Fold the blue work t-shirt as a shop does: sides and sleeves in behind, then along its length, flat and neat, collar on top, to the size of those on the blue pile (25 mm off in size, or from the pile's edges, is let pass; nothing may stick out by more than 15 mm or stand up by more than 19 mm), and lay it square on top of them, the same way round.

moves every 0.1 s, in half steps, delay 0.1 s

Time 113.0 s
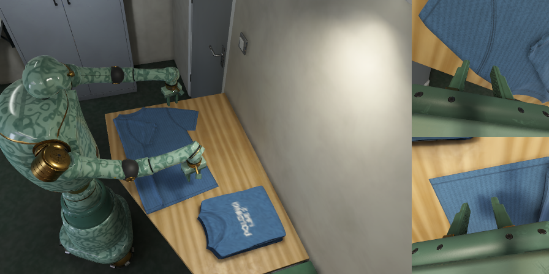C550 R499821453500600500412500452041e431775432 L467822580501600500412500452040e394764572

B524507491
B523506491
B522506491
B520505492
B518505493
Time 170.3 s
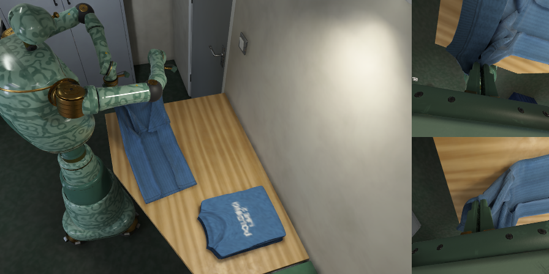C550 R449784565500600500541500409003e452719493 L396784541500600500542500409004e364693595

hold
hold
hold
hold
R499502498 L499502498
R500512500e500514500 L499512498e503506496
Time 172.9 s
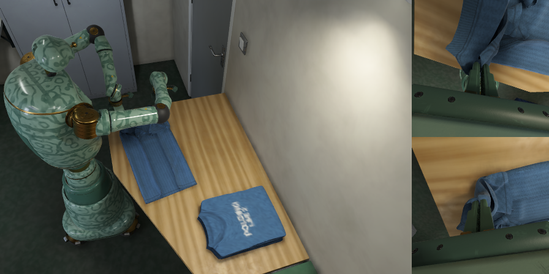C550 R449817565500600500541500409003e458752494 L395818541500600500542500409004e371719593

hold
hold
R498500501
R494500510 L494500510
R490500520503500501500 L490500520503500501500
R487500528 L487500528
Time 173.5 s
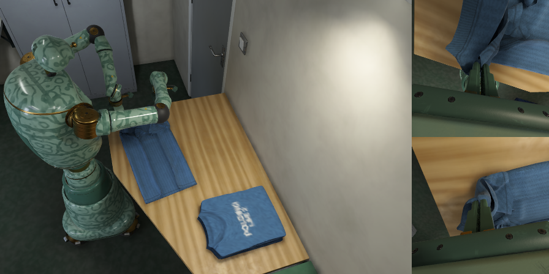C550 R449818566500600500541500409003e458752495 L395818542500600500542500409004e371719594

R486502531505500502500 L486502531504500503500
R485504534505500502500 L485504534505500502500
R485506534505500502500 L483504535505502502500
R484508536505500502500 L482508537505500502500
R482510537505500502500 L482512537506500504500
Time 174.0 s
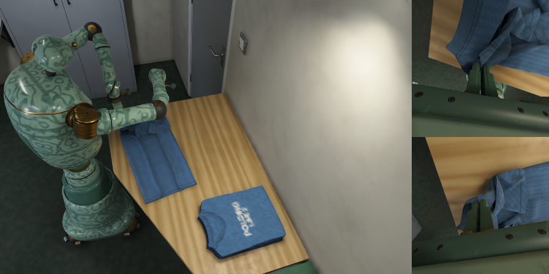C550 R445818575498600504541504409003e453754501 L391819550499600504542504409004e367718598

R484514536505500502500 L484514536506500504500
R485518534507500501500 L485516534506502504500
R485522534507502501500 L485522534506502504500
R486524531508500503500 L484526532505500502500
R487528528508500503500 L485528529505500502500e489530519
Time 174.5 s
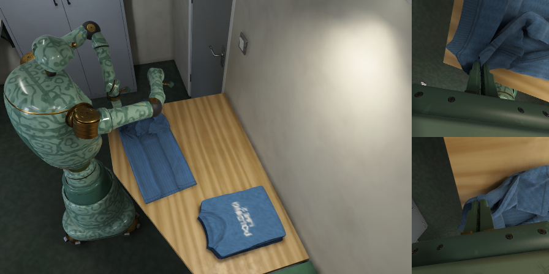C550 R441823584496600509541509409003e447757508 L387823560496599509541510409004e364719602

R488532526 L488530526505500502500e485540525
R489532523505500502500 L489532523506500504500e486548522
R490534520507500501500 L491534522508500503500e487550519
R493534519507500501500 L491534518e483552519
R493536514505500502500 L492536515505502502500e484554517
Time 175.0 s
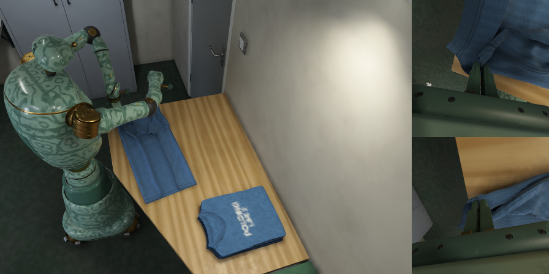C550 R438832591493599514541515410003e441762513 L384832567493599514541516410004e361730608

R494532512505502502500 L493534514505502502500e485552511
R496532511 L494532512505500502500e485548509
R497530508504500500500 L497528508e490538502
R496524506504500500500 L495526504503500501500
R498514501503500501500 L496516502
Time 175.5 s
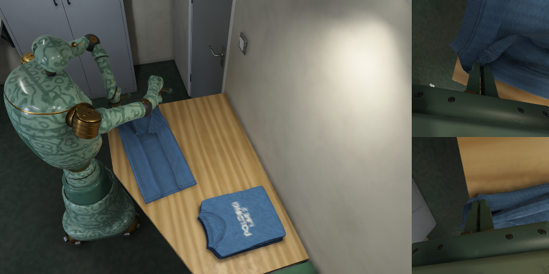C550 R437841595492598518540519410003e434767516 L383841571492598518540520410004e357743610

R498504501 L498504501
hold
hold
hold
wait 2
R497498504500500500511 L497498504500500500510
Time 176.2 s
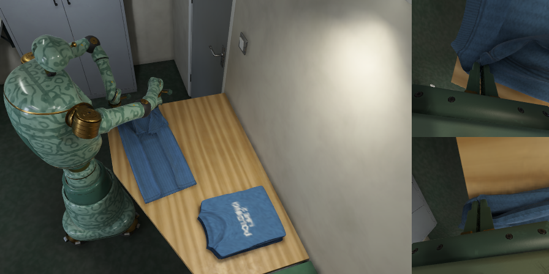C550 R437843595492598519540521411003e433768516 L383843571492598519540520411004e357745610

R495496509500500500521 L497498508500500500520
R494496512 L495498509
R494496512500500500510 L494496510500500500510e484506512
R494496510 L494494510e486506509
R495496509500500500506 L494496510500500500506e490500507
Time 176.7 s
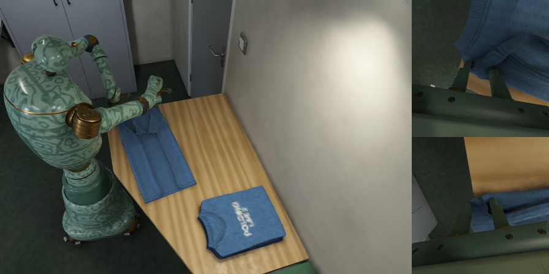C550 R436842598491598519540521411034e430767518 L382842573492598518540520411034e355745612

R495496509 L497496508e492498506
R496494506 L498494505
R500480500499500498500 L499482503
R500464496496500497500 L501468497497500499500
R504454489495500498500 L501458493495500498500
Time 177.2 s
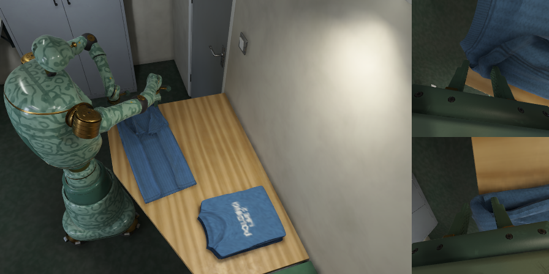C550 R435839599492598518540520411040e429766520 L381839575492598518540520410040e352744614

R504448485495500498500 L502454490494500496500
R506446480494500496500 L505452487494500496500
R507446472492500497500 L508452481495500498500
R507448463492500497500 L510454475493500499500
R510452455492500497500e544470471 L512456470492500497500
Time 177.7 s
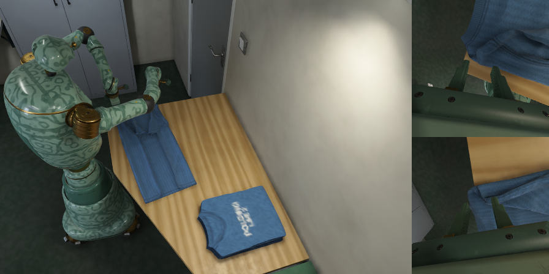C550 R436825594495599513540514410040e438760516 L382827571494599513540514409040e350735616

R513456448492500497500 L512460464492500497500
R515462442490500498500 L513464458492500497500
R516468435490500498500 L516470455492500497500
R517474432492500497500 L518476454494500496500
R517480432492500497500 L518482454494500496500
